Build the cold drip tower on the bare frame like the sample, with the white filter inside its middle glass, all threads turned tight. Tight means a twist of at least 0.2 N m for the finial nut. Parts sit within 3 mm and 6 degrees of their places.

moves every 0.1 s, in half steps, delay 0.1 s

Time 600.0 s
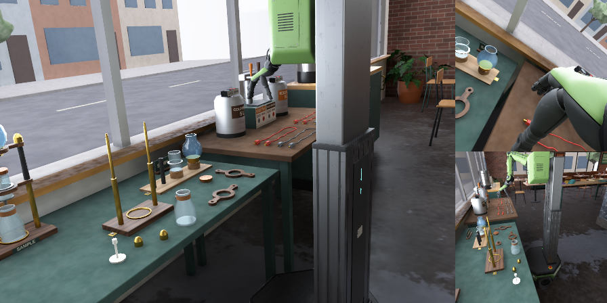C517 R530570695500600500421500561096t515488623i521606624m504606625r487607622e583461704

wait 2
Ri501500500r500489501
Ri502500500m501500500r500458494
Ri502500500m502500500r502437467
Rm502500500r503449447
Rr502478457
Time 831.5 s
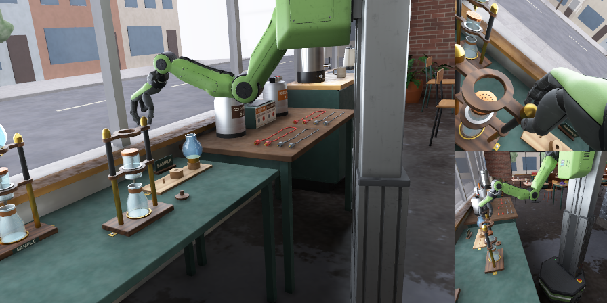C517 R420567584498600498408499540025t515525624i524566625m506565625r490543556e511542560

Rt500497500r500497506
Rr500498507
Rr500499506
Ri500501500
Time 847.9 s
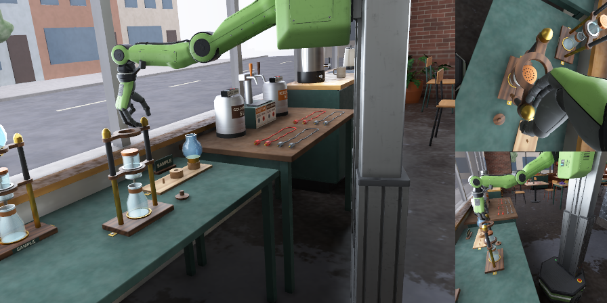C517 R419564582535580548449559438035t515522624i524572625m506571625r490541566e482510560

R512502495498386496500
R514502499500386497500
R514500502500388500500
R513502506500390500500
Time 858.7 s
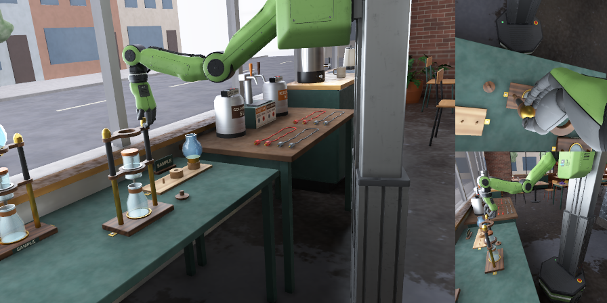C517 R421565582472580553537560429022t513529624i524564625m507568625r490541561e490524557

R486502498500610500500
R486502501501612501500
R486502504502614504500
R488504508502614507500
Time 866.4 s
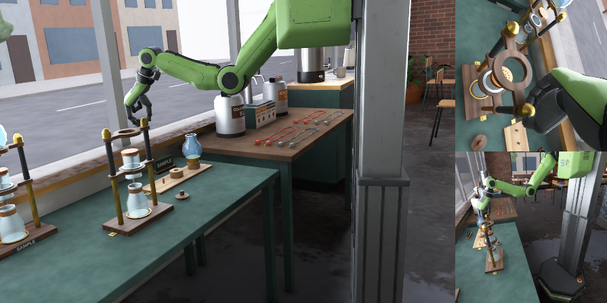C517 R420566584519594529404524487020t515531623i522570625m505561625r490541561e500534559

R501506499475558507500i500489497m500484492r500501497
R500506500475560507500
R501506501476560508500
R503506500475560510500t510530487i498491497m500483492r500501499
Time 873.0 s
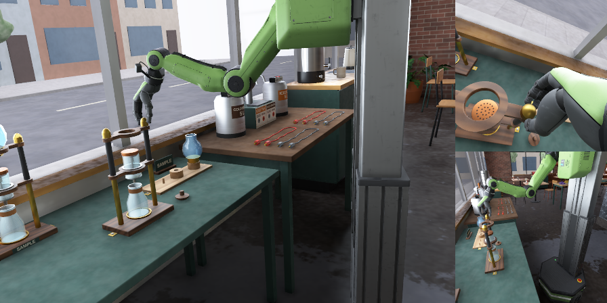C517 R420567584502596473431521569024t509528623i525567625m507567625r490543556e505537563

Rt504494501i499504500m500506500r500497506
Rt504497501m499502500r500497507
R500500500t503499501r500499506
Rr500500504
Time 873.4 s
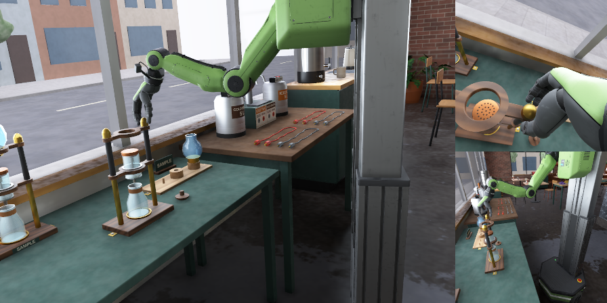C517 R420567584502596473431521569036t514522624i524572625m506573625r490540563e505537563

R499498499504490498500m500499500r500501503
R499494499508478497500
R497496497514466494500
R497498494517456491500
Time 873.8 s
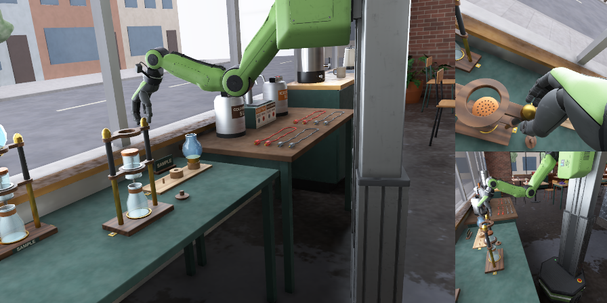C517 R420566584507597478424519562035t514522624i524572625m506572625r490540566e504536563

R497498494519450491500
R497500494519450491500
R498502496519450491500
R498500496521450492500
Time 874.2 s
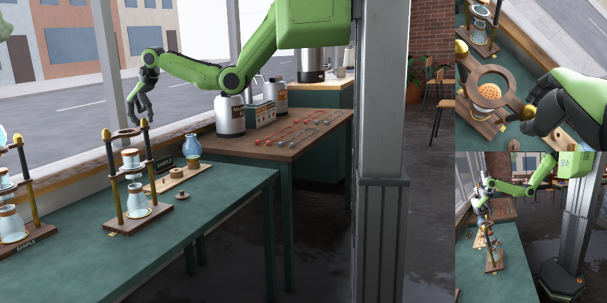C517 R420567583520598500406519529035t514522624i524572625m506572625r490541566e501534561

R500502494517458493500
R500504494512470495500
R500502497507484498500
Rt501504500i500498500m500497500
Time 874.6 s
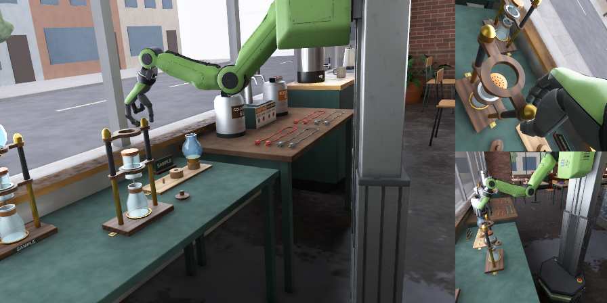C517 R420567583522597513403521509035t514522624i524572625m506572625r490541566e501534560

Rt501505500i500497500m500495500
Rt500505500i500497500m500495500
Rt500504500i500500501m500495500
Rt500504500i500502500m500495500
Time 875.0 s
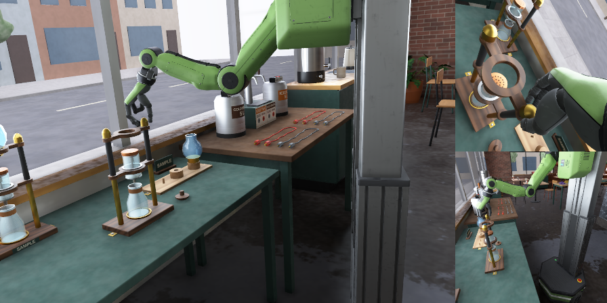C517 R420567583522597514402521508026t515527624i524570625m506566625r490541566e501534560

Rt500504500m500495500
Rt501508498i500495499m500496498r500500499
Rt501515495i499491498m500493496r500500497
Rt502519494i499489498m500491496
R500500500496510502500t502522492i499488497m499489495r500500497
R500500500492520503500t502525491i499486497m499488495r500500497
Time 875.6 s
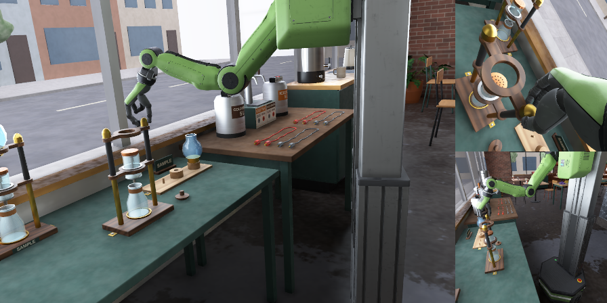C517 R420567583521597513403520509023t515529624i523569625m506565625r490541563e501534560

R501500501486534504500t503528489i498485496m499487494
R500500503482546505500t504531487i498484495m500485494r500500497
R500500503479550508500m500485493
R502500504481550509500t506532486i499488496m500484493r500501497
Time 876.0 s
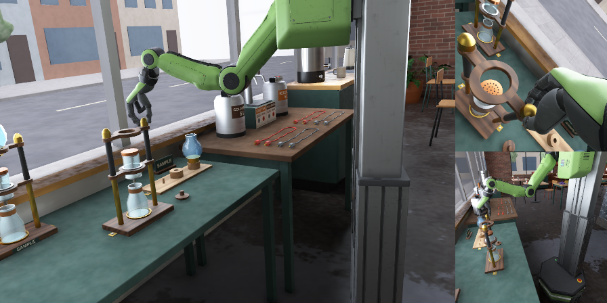C517 R420567584517598494409518538019t511530624i524564624m506565624r490541559e502535561

R502500504479552508500t509532486i498489496r500501497
R502500504479550508500
R503500503483542507500
R503500503488530505500t514531486i498490497m499482492r500501499
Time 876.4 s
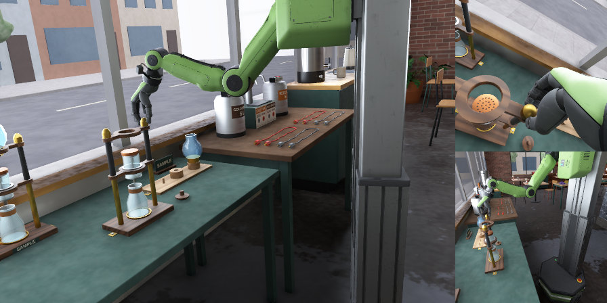C517 R420567584505597476426519565018t508532623i524564624m507566625r490542557e505536562

R501500501493516502500
hold
R499500499499502499500t517530487m498481492r500501500
hold
Rt514525491i498492498m498484494
Rt506510498i499497499m499494498
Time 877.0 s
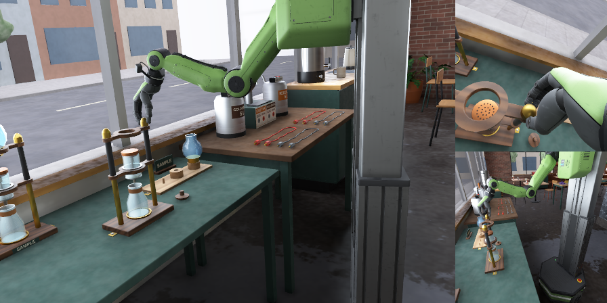C517 R420567584501596473430520569019t508532623i524564624m508566625r490543556e506537563

Rt500499500i500501500m500501500r500499500
Rt500498500i500502500m500502500
Rt501497500i500503500m501504500
Rt501497500i500504500m501505500
Rt504490500i500508500m500507500r500499504
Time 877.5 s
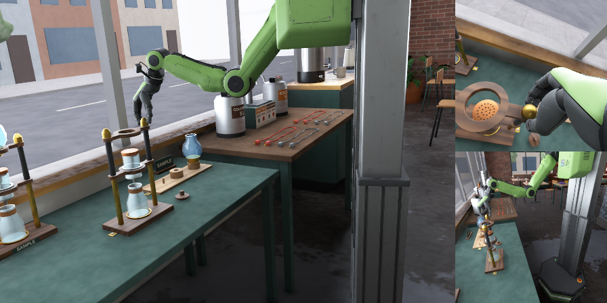C517 R420567584502596473431521569025t507528623i524567624m508569625r490542556e505537563

Rt506492501i500506501m499503500r500499505
R501500501i500503501r500499506
Rt504499501r500499506
Rm499500500
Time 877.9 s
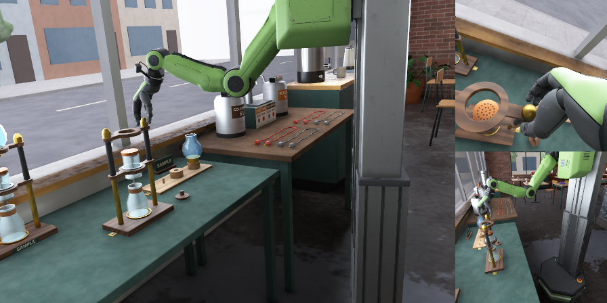C517 R420567584502596473431521569038t513520624i524573625m507573625r490541562e505537563

R500490500r500499503
R500476500t501500500
R500458500r500500501
R500448503500502500500t501497500i500504500m500503500
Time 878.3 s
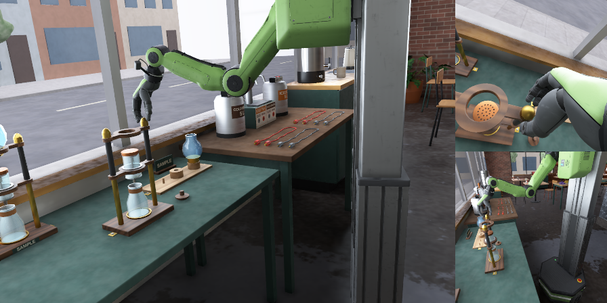C517 R420564584502596473431521569038t514520624i524573626m506573625r490540566e505536563

R504452528503510503500t500488500i500512500m500511500
R511462559507518507500t500485500i500515500m500514500
R515470581509524511500m500511500
R519476590509526511500
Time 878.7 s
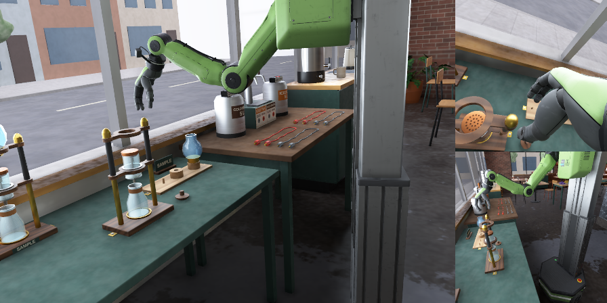C517 R421554592496597476437516576062t515508624i524586626m506585625r490540566e504534567

R519480587509524511500
R517480577509522511500
R515484564508518510500
R513486555506516508500
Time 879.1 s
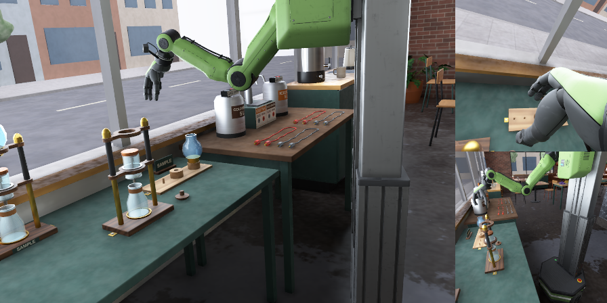C517 R425549610484598484451506587068t515505624i524588626m506588625r490540566e509533577

R512490540503512506500
R508494526503508503500
R504496514
R502498504501500501500
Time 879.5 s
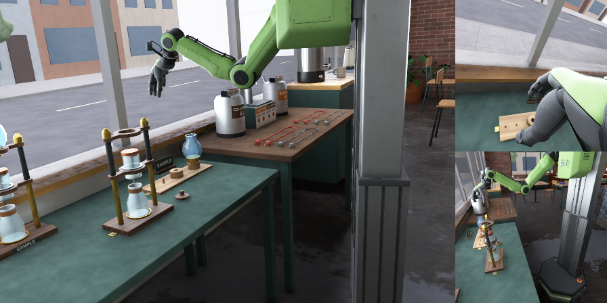C517 R427548619480597488458502591068t515505624i524588626m506588625r490540566e512532582

hold
hold
B500500496
B500500483
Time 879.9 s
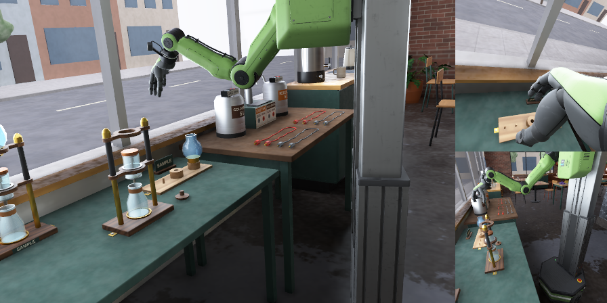C517 R427547619479597489458501591068t515505624i524588626m506588625r490540566e512532582

B500500465
R503500503 B500500454
B500500457
B500500470
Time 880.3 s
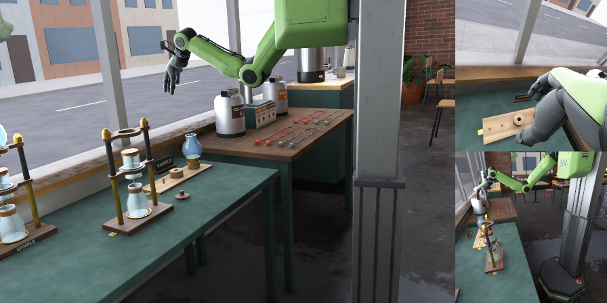C517 R443547634478597492469501595068t515505624i524588626m506588625r490540566e523532588

hold
R494500495
hold
hold
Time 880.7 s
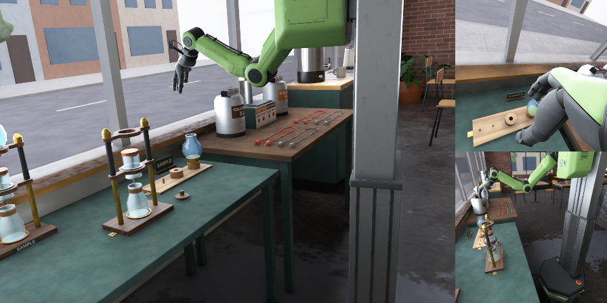C517 R445548636478597492471501596068t515505624i524588626m506588625r490540566e525532588

hold
hold
hold
hold
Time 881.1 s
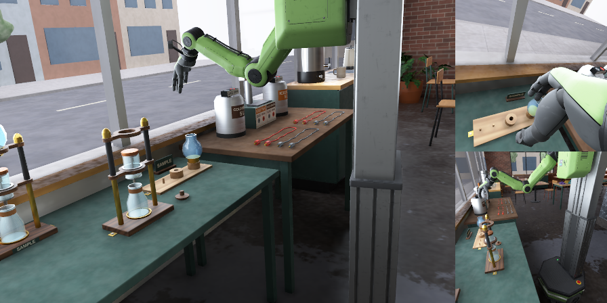C517 R445548636478597492471501596068t515505624i524588626m506588625r490540566e524532588

hold
R500506500
R500514500e500514500
R500524500e500526500
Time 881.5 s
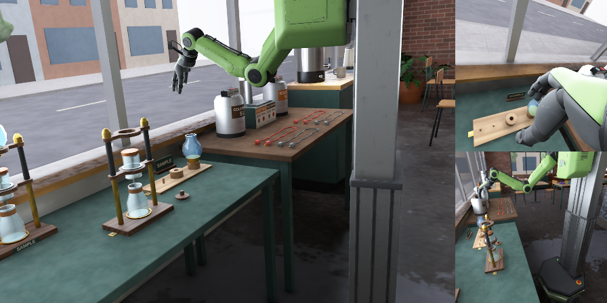C517 R445549636478597492471501596068t515505624i524588626m506588625r490540566e525533588

R500532500e499534501
R500538500e500538500
R500546500e501542499
R500550500e503544497
